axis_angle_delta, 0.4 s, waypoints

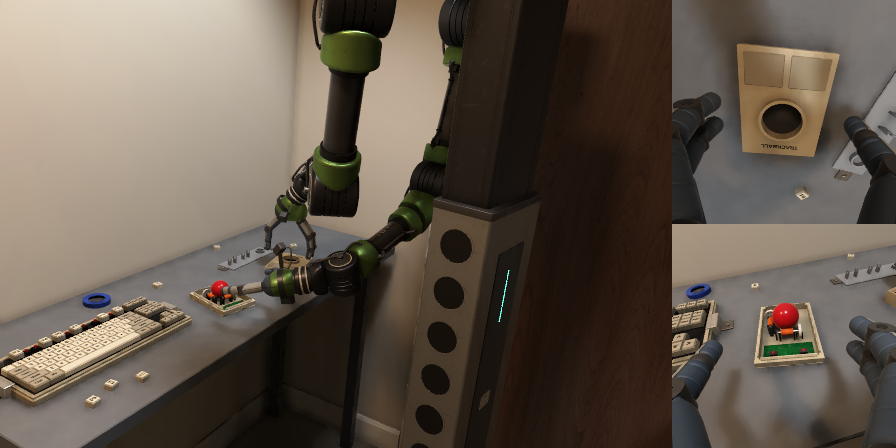R 329 200 884, 94 -4 -34, -4 -100 0, 111, tips 0 -65 145, 12 64 147, -12 64 147. L 462 -71 864, 0 0 -100, 93 37 0, 108, tips 0 63 145, 12 -62 146, -12 -62 146. Base. Camera -537 1038 1417, 58 -76 -30, -78 -62 8

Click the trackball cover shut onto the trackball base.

right position: 0.0 0.0 0.0; gripper: 11.2; thumb: 0.0 0.0 0.0; index: 0.0 0.0 0.0; middle: 0.0 0.0 0.0
left position: 0.0 0.1 -4.5; rotation: -0.47 -0.85 -0.26 0.1; gripper: 10.8; thumb: 0.0 -0.1 0.0; index: 0.0 -0.1 0.0; middle: 0.0 0.0 0.0
base: 0.0 0.0 0.0
